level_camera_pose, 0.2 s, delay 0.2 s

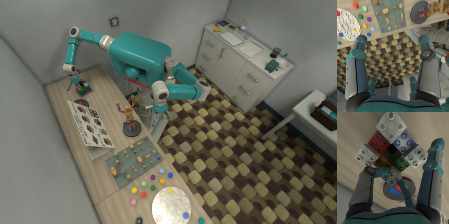R -743 1216 1030, -1 100 -1, 65 0 -76, 25, tips 0 -18 122, 91 0 113, 0 20 122, -94 0 109. L 3 804 495, 0 100 0, -91 0 41, 126, tips 0 73 123, 73 0 123, 0 -73 123, -73 0 123. Base. Camera 1321, 6 84 54, 100 -7 0
R314804508499600499565500424025t500500500i500500500m500500500r500500500 L501701374500600500409500541126t500500500i500500500m500500500r500500500 B500500500

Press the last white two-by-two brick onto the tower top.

R314808508499600499565500424010t500523486i501500499m500467477
